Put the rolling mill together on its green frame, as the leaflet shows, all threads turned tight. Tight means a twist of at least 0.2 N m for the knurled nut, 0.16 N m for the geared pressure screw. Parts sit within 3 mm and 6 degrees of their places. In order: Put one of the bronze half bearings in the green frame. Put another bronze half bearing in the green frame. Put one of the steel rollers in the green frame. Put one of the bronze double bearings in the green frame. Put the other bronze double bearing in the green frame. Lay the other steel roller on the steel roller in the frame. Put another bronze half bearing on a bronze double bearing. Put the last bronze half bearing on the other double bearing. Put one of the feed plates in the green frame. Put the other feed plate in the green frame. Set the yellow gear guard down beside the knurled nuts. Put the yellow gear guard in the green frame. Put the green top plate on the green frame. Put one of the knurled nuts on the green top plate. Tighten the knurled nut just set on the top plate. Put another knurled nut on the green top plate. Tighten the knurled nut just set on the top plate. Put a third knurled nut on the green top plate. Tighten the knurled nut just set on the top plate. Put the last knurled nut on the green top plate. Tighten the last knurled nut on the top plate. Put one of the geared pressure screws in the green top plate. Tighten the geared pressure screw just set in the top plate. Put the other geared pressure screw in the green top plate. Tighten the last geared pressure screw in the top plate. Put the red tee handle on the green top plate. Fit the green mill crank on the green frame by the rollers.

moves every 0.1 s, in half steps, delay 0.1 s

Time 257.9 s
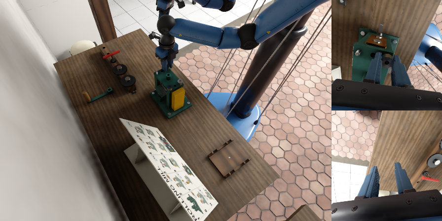C558 R494661487483599497454490412034e574640501 L499677424500600500586500551024e578624412

L500498500500614500500
L500498500498614501500
L502498499501614502500
L502498499500614500500
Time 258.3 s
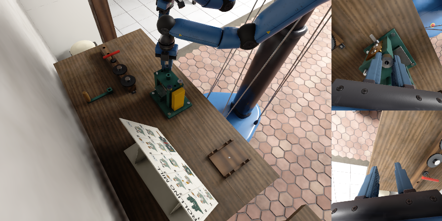C558 R494661487483599497454490412034e574639501 L499677424500600500595500468024e578624412

L502498499500614500500
L502498499500616500500
L502498499500616500500
L502498499500614500500
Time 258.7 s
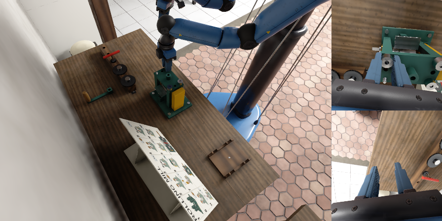C558 R494661487483599497454490412034e574639501 L499677424500600500536500407024e578624412

L503498497500614500500
L503498497500614500500
L503498497500614500500
L503498497500614500500
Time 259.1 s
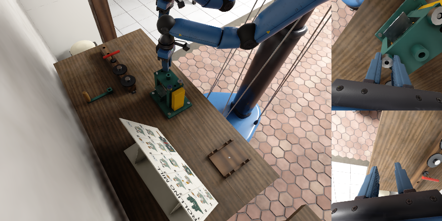C558 R494661487483599497454490412034e574639501 L499678424500600500452500412024e578624412

L503498497500614500500
L501498498500614500500
L501498496500614500500
L501498496501616502500
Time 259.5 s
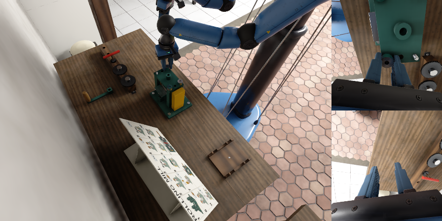C558 R494661487483599497454489412034e574639501 L499678424500600500402500481023e578624412

L501498496500614500500
L501498496500614500500
L501498496501614502500
L499498496499606502511
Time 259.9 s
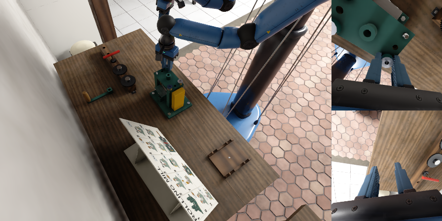C558 R494661487483599497454489412034e574639501 L499678424500600500422500563023e578624412

L499498496501566502500
L499498496500524500500
hold
hold
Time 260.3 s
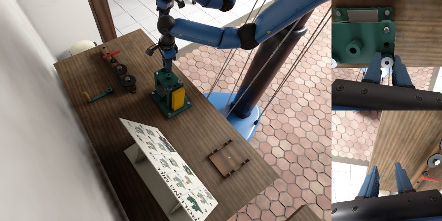C558 R494661487483599497454489412034e574639501 L499677424500600500464500593033e578624412

hold
hold
hold
hold
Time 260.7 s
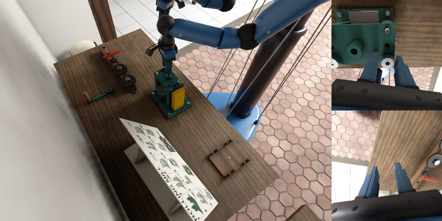C558 R494661487483599497454490412034e574639501 L499677423500600500463500593034e578624412

hold
L502500501
hold
hold
hold
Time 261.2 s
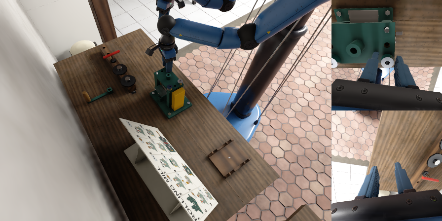C558 R494661487483599497454490412034e574639501 L499678424500600500463500593034e578624412

L500498500500452500500
L500498500500402500500
L500500500500386500500
L500500500500386500500
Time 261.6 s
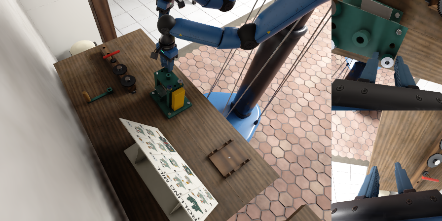C558 R494661487483599497454490412034e574639501 L499677424500600500425500566034e578624412

L500500500500386500500
L500500500500386500500
L502500499500386500500
L502498499500386500500
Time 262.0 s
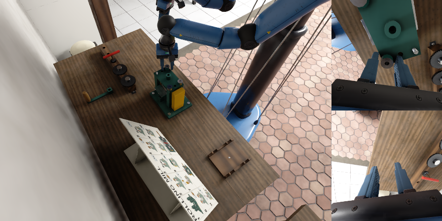C558 R494661487483599497454490412034e574639501 L499678424500600500401500485034e578624412

L500498500500384500500
L500500500500386500500
L500500500500386500500
L500500500502386499500
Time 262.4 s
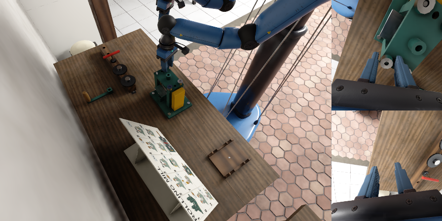C558 R494661487483599497454490412034e574639501 L499678423499600500447500415034e579625412

L500498500502386499500
L500498500500386500500
L500500500500384500500
L500500500500384500500
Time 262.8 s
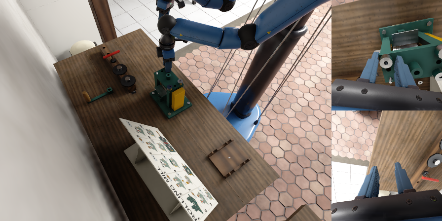C558 R494661487483599497454490412034e574639501 L499677424499600500531500405034e579625412

L502500499502386499500
L501498502502386499500
L500500500500386500500
L500500500500386500500
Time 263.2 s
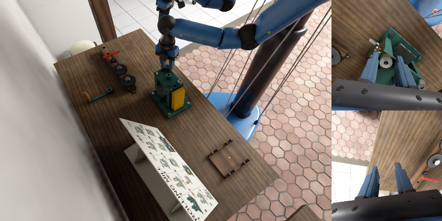C558 R494661487483599497454490412034e574639501 L499677424500600500593500463034e579625412

L502500499500386500500
L500498500500386500500
L500498500500386500500
L500500500500392500465
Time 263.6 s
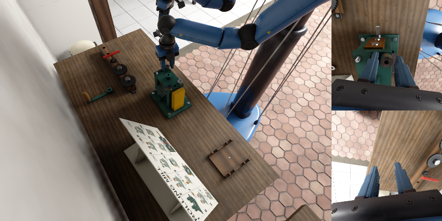C558 R494661487483599497454490412034e574639501 L499677424500600500588500547034e579625412

L500500500500434500500
L500498500500478500500
hold
hold
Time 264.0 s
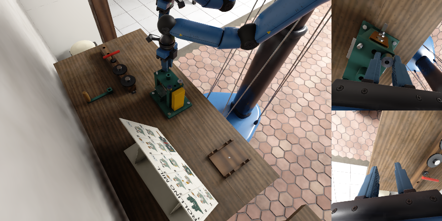C558 R494661487483599497454490412034e574639501 L499677424500600500562500578024e578624412

L500500500
L500500500500508500500
L500500500500548500500
L500500500500592500500
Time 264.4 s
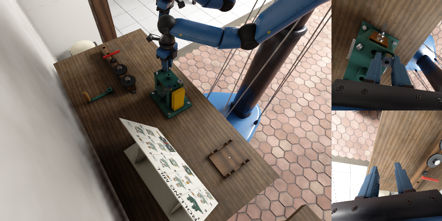C558 R494661487483599497454490412034e574639501 L499677424500600500568500574024e578624412

L500500500500610500500
L502500499500614500500
L502500501500614500500
L502500501500614500500
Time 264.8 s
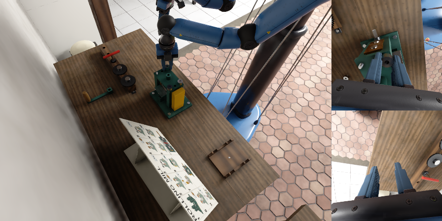C558 R494661487483599497454490412034e574639501 L499677423500600500600500500023e578624412

L502500501500614500500
L504500501500616500500
L504500501500614500500
L504500501500614500500
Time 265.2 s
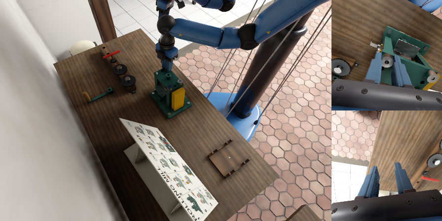C558 R494661487483599497454490412034e574640501 L499678424500600500564500423023e578624412

L504500501500614500500
L504500499500614500500
L506500498500614500500
L506500498500616500500
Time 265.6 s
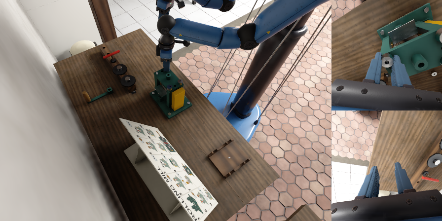C558 R494661487483599497454490412034e574639501 L499678424499600500483500402023e578624412

L506500498499616498500
L505500496498614499500
L505500496498614501500
L503500497498614501500
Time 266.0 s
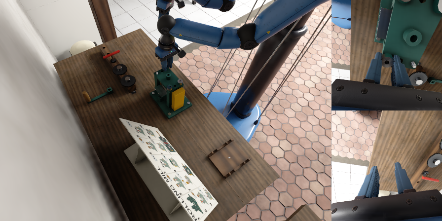C558 R494661487483599497454490412034e574639501 L499678424500600501413500451023e578624412

L503500497498614501500
L503500495498614501500
L503500495498614501500
L501500496500614500500
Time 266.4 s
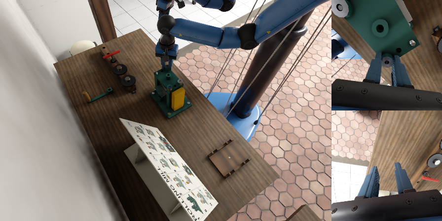C558 R494661487483599497454489412034e574639501 L499678424500600500406500535023e578624412

L501500496500614500500
L501500496499606502511
L501500496501566502500
L501500498500522500500
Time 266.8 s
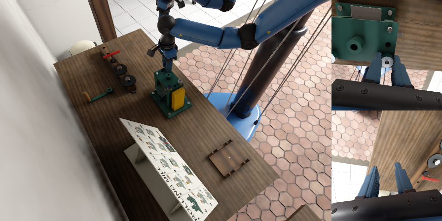C558 R494661487483599497454489412034e574639501 L499678424500600500459500591023e578624412

hold
hold
hold
L500498500500492500500
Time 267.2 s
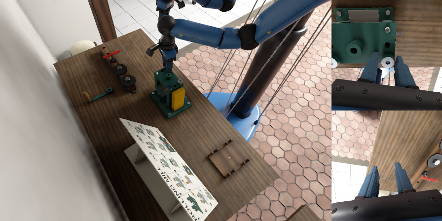C558 R494661487483599497454490412034e574639501 L500678423500600500463500593034e579624412

L500498500500452500500
L498500501500408500500
L500500500500390500500
L500500500500386500500
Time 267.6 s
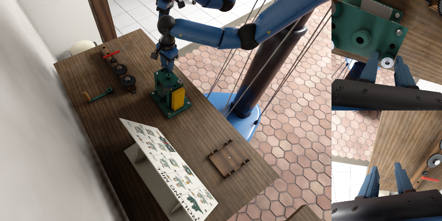C558 R494661487483599497454490412034e574639501 L499678424500600500425500566034e578624412

L502500499500386500500
L502500499500386500500
L500498500500386500500
L500498500500384500500
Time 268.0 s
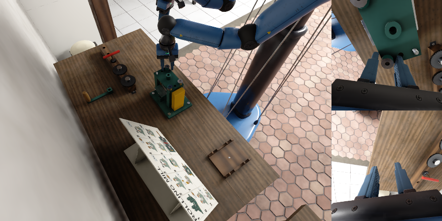C558 R494661487483599497454490412034e574639501 L500678423500600500401500486034e579625412

L500500500500384500500
L500500500502386499500
L500500500502386499500
L500498500499386498500
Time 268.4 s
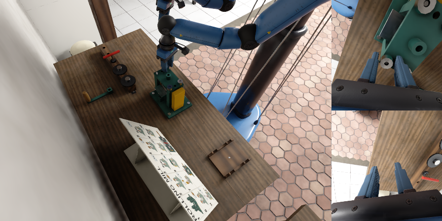C558 R494661487483599497454490412034e574639501 L499678423500600500448500415034e579625412

L500498500499386498500
L501500502500386500500
L502500499500386500500
L502500499500386500500
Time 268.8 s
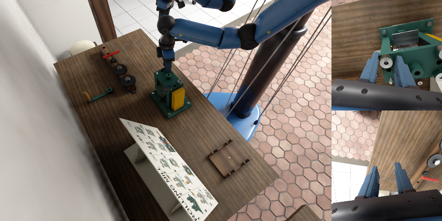C558 R494661487483599497454490412034e574639501 L499678424500600500532500405034e578624412

L500500500500386500500
L500500500500386500500
L500498500500386500500
L500498500500386500500
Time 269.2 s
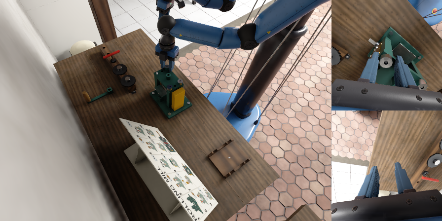C558 R494661487483599497454490412034e574639501 L499678423500600500593500463034e578624412

L500500500500384500500
L500500500500386500500
L500500500500386500500
L500498500500394500466
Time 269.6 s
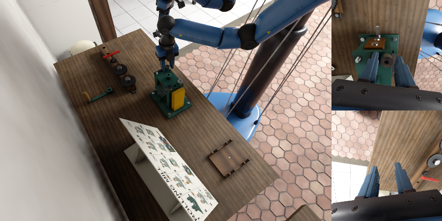C558 R494661487483599497454490412034e574639501 L499678423500600500588500548034e578624412

L500500500500434500500
hold
L500500500500496500500
hold
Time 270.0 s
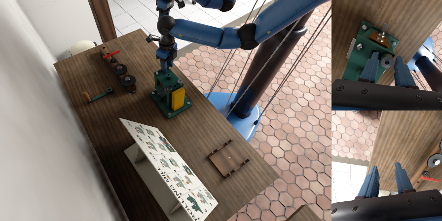C558 R494661487483599497454490412034e574639501 L499678423500600500562500578029e578624412

L500498500
hold
hold
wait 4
L500498500501550502500
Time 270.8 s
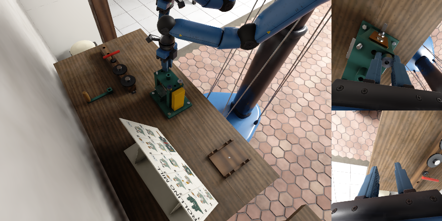C558 R494661487483599497454490412034e574639501 L499678424500600500562500579023e578624412

L500498500501598502500
L500498500500612500500
L500498500500614500500
L502498499500616500500
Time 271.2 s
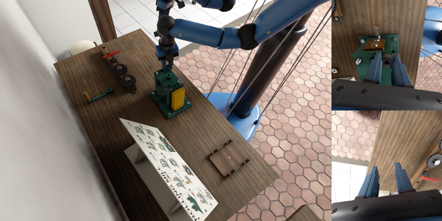C558 R494661487483599497454490412034e574639501 L499678424500600500598500521023e578624412

L502498499501614502500
L502498499501614502500
L502498499500614500500
L502498499500614500500
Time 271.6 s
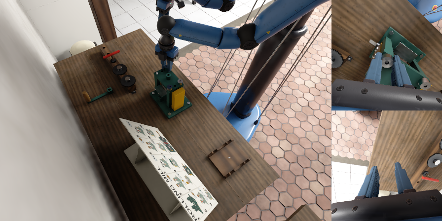C558 R494661487483599497454490412034e574639501 L499678424500600500579500439023e578624412

L504498499500616500500
L504498499500614500500
L504498499500614500500
L504498499500616500500
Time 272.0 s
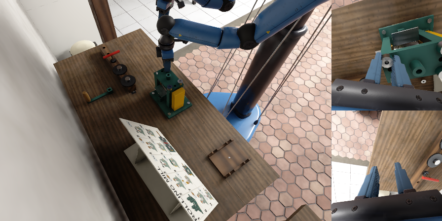C558 R494661487483599497454490412034e574639501 L499678424500600500504500400023e578624412

L503498497500614500500
L503498497500614500500
L503498497500614500500
L503498497500614500500
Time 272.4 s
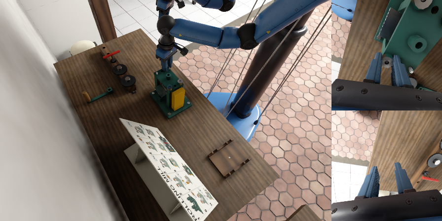C558 R494661487483599497454489412034e574639501 L499678424500600500426500433023e578624412

L503498497500614500500
L503498495500616500500
L503498495500614500500
L501498496500614500500
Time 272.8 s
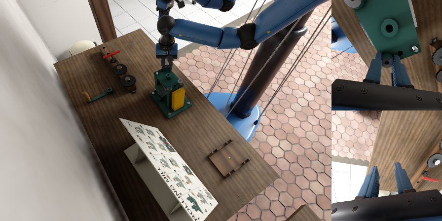C558 R494661487483599497454489412034e574639501 L499678424500600500401500514023e578624412

L501498496499614502500
L501498496501614502500
L501498496500606500512
L501498496500566500500
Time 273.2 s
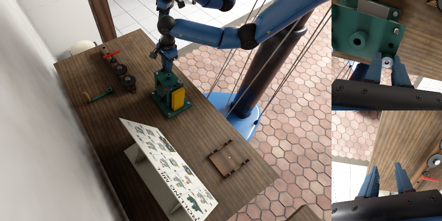C558 R494661487483599497454489412034e574639501 L499678424500600500446500584023e578624412

hold
hold
L500498500501500502500
hold
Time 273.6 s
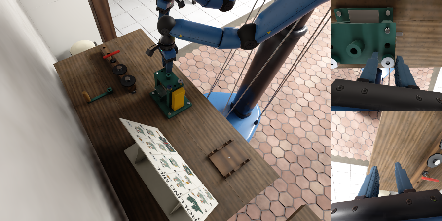C558 R494661487483599497454490412034e574639501 L499678423500600500463500593035e578624412

L500500500500492500500
L500500500499452498500
L500498500500408500500
L500498500500390500500
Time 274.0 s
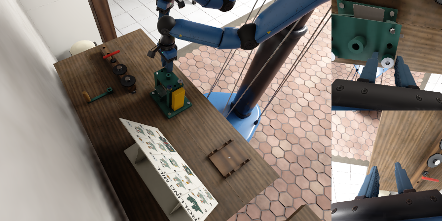C558 R494661487483599497454490412034e574639501 L499678423500600500441500581035e578624412

L502500499500386500500
L500500500500386500500
L500500500500386500500
L500498500500386500500
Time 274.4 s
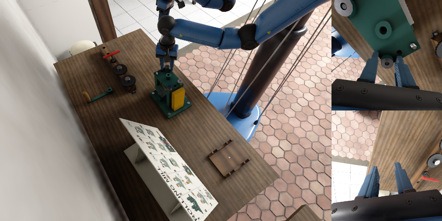C558 R494661487483599497454490412034e574639501 L499678423500600500400500507035e579624412

L501500502500386500500
L501500502502386499500
L502500499502384499500
L501498498499386498500
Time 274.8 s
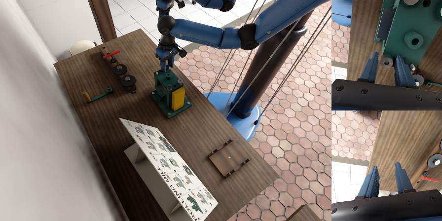C558 R494661487483599497454490412034e574639501 L499678424499600500430500428035e579625412

L500498500499386498500
L500500500500386500500
L500500500500386500500
L500500500500386500500
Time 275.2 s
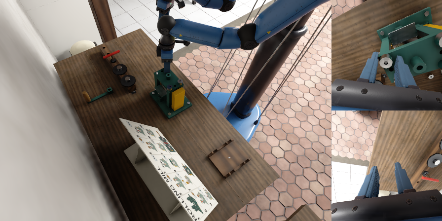C558 R494661487483599497454490412034e574639501 L499678423500600500510500401035e578624412

L500498500500386500500
L502500499500386500500
L500500500500386500500
L501500502500384500500
